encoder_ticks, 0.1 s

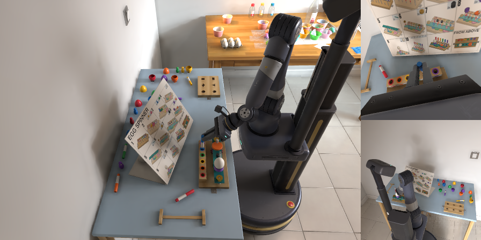R joints -53 11 130 -86 37 125, 367 187 130, 76 1 -64, 2 -100 0, 12. Torso joints 417. Base. Camera 395 920 957, 7 -71 -70, -100 -6 -5
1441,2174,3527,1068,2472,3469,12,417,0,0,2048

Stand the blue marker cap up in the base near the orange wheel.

1445,2175,3529,1061,2470,3474,0,417,0,0,2048
